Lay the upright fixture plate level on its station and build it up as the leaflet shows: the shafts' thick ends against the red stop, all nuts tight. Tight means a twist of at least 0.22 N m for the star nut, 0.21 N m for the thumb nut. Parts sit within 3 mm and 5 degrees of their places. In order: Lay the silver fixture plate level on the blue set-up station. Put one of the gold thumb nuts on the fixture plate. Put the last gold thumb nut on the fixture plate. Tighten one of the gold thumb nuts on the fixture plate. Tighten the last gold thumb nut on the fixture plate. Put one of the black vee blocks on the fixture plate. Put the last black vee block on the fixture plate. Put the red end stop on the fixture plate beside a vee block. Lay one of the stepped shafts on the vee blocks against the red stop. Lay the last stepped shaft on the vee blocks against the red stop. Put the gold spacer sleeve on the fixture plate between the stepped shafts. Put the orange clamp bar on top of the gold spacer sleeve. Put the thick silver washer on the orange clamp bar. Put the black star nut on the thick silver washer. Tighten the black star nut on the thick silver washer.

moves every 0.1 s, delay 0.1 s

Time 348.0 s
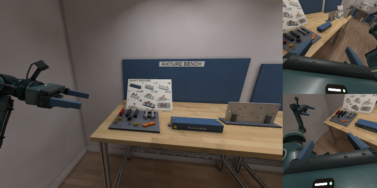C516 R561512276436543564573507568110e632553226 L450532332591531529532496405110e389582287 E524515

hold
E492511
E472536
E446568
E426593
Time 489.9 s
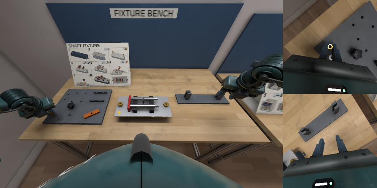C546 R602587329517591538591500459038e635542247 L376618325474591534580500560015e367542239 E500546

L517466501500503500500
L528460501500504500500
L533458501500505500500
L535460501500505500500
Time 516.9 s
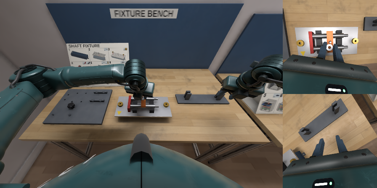C546 R602587329517591538591500459038e635542247 L504593331511591539596499474021e423549306 E500546

hold
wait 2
L500501501
L501502503
L501502505
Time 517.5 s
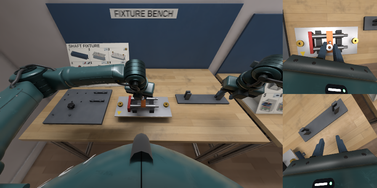C546 R602587329517591538591500459038e635542247 L504593331512591539596499473021e423549306 E500546

L502502505
L502503505
L501503504501500500500
L501503504
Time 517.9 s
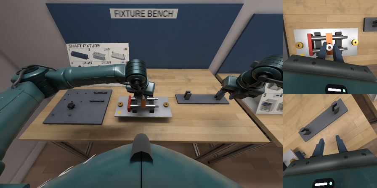C546 R602587329517591538591500459038e635542247 L505594333512591539596499473021e423549306 E500546

L501504504
L501505503
L500505501
L500505500
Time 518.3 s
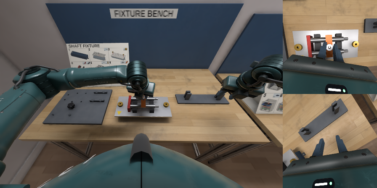C546 R602587329517591538591500459038e635542247 L505596335511591540596500473021e424550306 E500546

L500505500
L500505500
L500505500
L500506500
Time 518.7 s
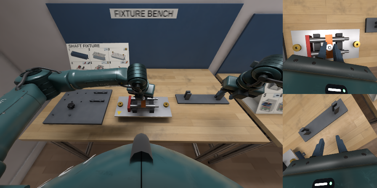C546 R602587329517591538591500459038e635542247 L506598335512591540596500473021e424551306 E500546

L500506500
L500505500
hold
L500500500
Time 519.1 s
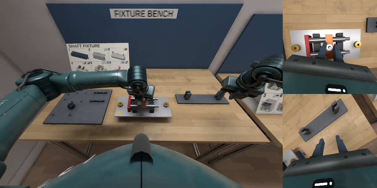C546 R602587329517591538591500459038e635542247 L506599335512591540596500473021e424552306 E500546

hold
hold
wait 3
L500500500500500500514
L500500500500500500510
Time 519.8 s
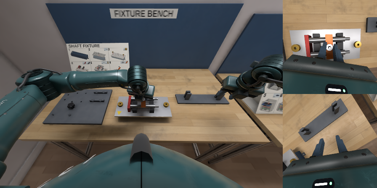C546 R602587329517591538591500459038e635542247 L506599335512591540596500473021e424552306 E500546

hold
hold
hold
hold
L497487500499499500519
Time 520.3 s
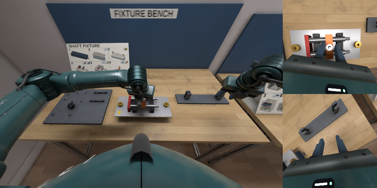C546 R602587329517591538591500459038e635542247 L506599335512591540596500473031e424552306 E500546

L491475500
L473480501497496500500
L455492501495494501500
L446498501494493501500
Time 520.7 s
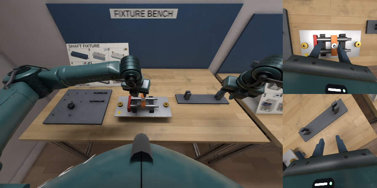C546 R602587329517591538591500459038e635542247 L500592335510592538597499476050e419549305 E500546

L445500501494493500500
L446501501494493500500
L446501501493492500500
L445500501493492501500
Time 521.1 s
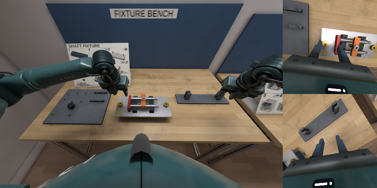C546 R602587329517591538591500459038e635542247 L473592336506595529599497488050e401548296 E500546

L445500501494493501500
L446500501494493500500
L446501501494492500500e474493472
L446501501494492501500
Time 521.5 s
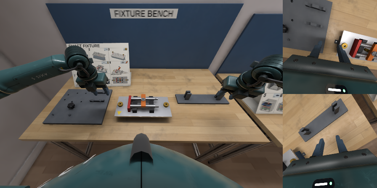C546 R602587329517591538591500459038e635542247 L449592336503598521600497499050e387547284 E500546

L446500502494493501500
L446500501493493500500
L445503501493493500500
L447510502494493501500
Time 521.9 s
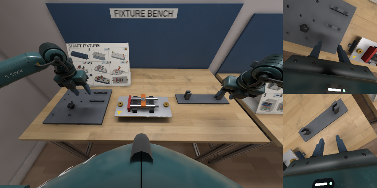C546 R602587329517591538591500459038e635542247 L426592337501599511599498511050e379545273 E500546

L451519502495493501500
L458528501495494501500
L464533501496495501500
L471533501497496500500
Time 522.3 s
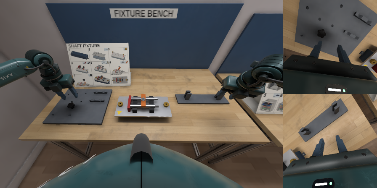C546 R602587329517591538591500459038e635542247 L407600337499600504598500519050e375546267 E500546

L479528500498497500500
L488520500
L495513500
L499508500
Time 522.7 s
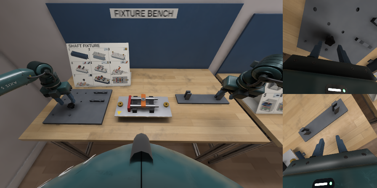C546 R602587329517591538591500459038e635542247 L397613337499600500597501524050e375549266 E500546

L500504501
hold
hold
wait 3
L500508501500499500500
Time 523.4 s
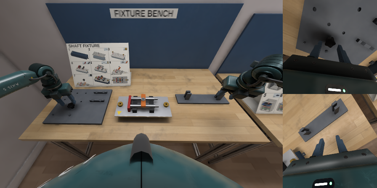C546 R602587329517591538591500459038e635542247 L397614338499600500597501523050e375549266 E500546

L500515502
L499517501
L499514500
L500508500e501499502
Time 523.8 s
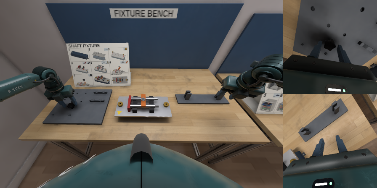C546 R602587329517591538591500459038e635542247 L397619338499600500597501524050e376551267 E500546

hold
hold
L500500500500500500460
L500500500500500500460
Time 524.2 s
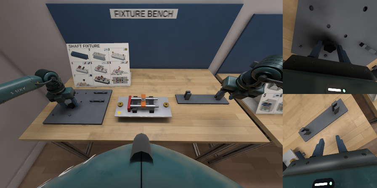C546 R602587329517591538591500459038e635542247 L397622338499600500597501524050e376551267 E500546

L500500500500500500460
L500500500500500500460
hold
hold
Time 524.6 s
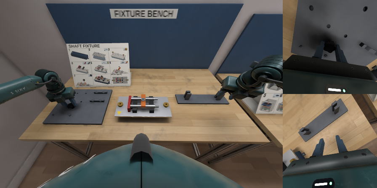C546 R602587329517591538591500459038e635542247 L397622338499600500597501524035e376551267 E500546

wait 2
L501489500
L505477499500499500500
L515467499500497500500
L525463498500495500500
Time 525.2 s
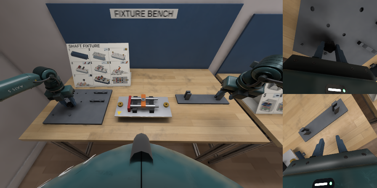C546 R602587329517591538591500459038e635542247 L398619338499600500597501524035e376550266 E500546

L531460498500495500500
L533461498499494500500
L537463498499493499500
L541468498500493499500
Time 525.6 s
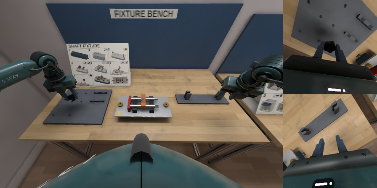C546 R602587329517591538591500459038e635542247 L409602337499600501595501531035e377546269 E500546

L545476497500492500500
L548485497499491500500e516496524
L550492498499490500500e519496526
L552497498500490499500
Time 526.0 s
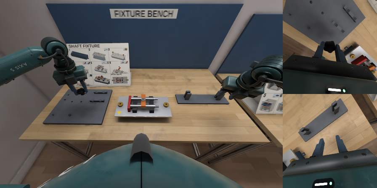C546 R602587329517591538591500459038e635542247 L430589336499600500590501544035e382544278 E500546

L552500497500490499500
L552500497500490500500
L552500497500491500500
L552500498500491499500
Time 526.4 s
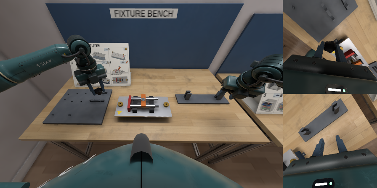C546 R602587329517591538591500459038e635542247 L453588335499600500582500557035e393544290 E500546

L552500498500490499500
L552500498500490500500
L552500497500490500500
L552500497500490499500
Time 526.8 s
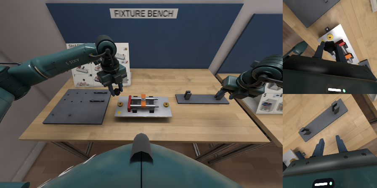C546 R602587329517591538591500459038e635542247 L475588334500600500573500568035e409545301 E500546

L550500498501491499500
L547500498501491499500
L540501498500492499500
L532502498500494500500
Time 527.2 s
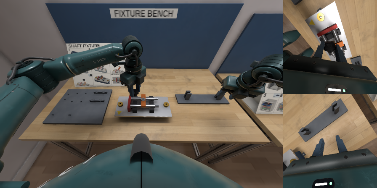C546 R602587329517591538591500459038e635542247 L497588333500600501562499578035e426545308 E500546

L519505499500497500500
L508507499
L502507500500499499500
L501504500
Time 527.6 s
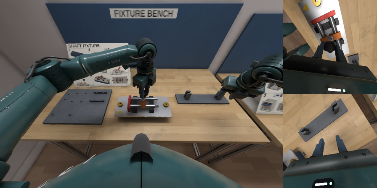C546 R602587329517591538591500459038e635542247 L506590332500600500558500582035e435545309 E500546

hold
hold
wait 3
L500501501
L498502502
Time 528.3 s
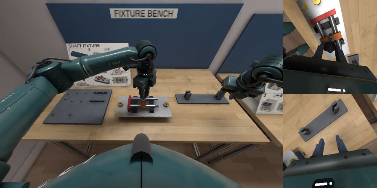C546 R602587329517591538591500459038e635542247 L507591332501600500557499582035e435546309 E500546

L497503502500500501500
L497503502
L498504502
L498505502
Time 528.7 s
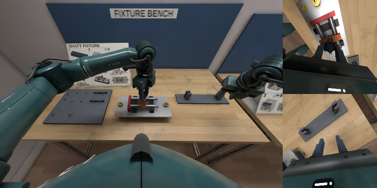C546 R602587329517591538591500459038e635542247 L506593333500600501557500582035e434546309 E500546

L498505501
L499505500
L500505500
L500505500
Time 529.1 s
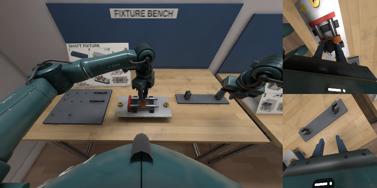C546 R602587329517591538591500459038e635542247 L505594333500600501557500582035e434547309 E500546

L500500500
hold
hold
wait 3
L500500501500524500500
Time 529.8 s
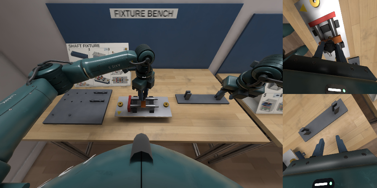C546 R602587329517591538591500459038e635542247 L505595333500600500557500582035e434548309 E500546

L500500501500548500500
L500500501501556500500
L500500501500556500500
L500500501500557500500
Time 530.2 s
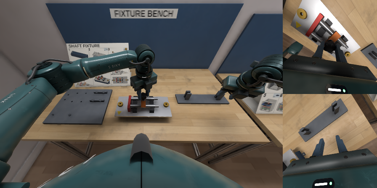C546 R602587329517591538591500459038e635542247 L505595333500600500592500539035e434547309 E500546

L500500501501557500500
L500500501500557500500
L501500501500557500500
L501500501501557500500
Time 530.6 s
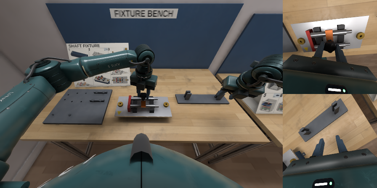C546 R602587329517591538591500459038e635542247 L505595333500600500590500456035e434545309 E500546

L501500501500557500500
L501500501500557500500
L501500501501557500500
L501500501500557500500
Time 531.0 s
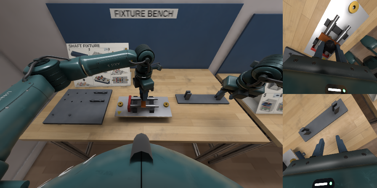C546 R602587329517591538591500459038e636542247 L505595333500600500526500404035e433544309 E500546

L501500500500557500500
L501500500501557500500
L501500500500557500500
L501500500500557500500
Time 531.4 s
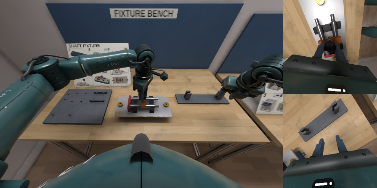C546 R602587329517591538591500459038e635542247 L505595333500600500445500417035e433543309 E500546

L501500500501557500500
L501500500500557500500
L501500500500557500500
L501500500501557500500
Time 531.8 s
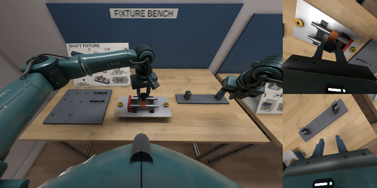C546 R602587329517591538591500459038e635542247 L505595333500600500403500476035e433542309 E500546

L501500500500557500500
L501500500500557500500
L500500500501553500500
L500500500500533500500
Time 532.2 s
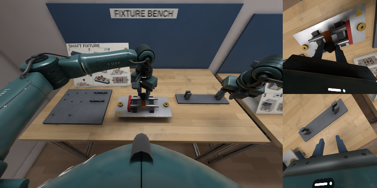C546 R602587329517591538591500459038e635542247 L505595333500600500418500558035e434542309 E500546

L500500500500512500500
hold
hold
L500500500500501500515
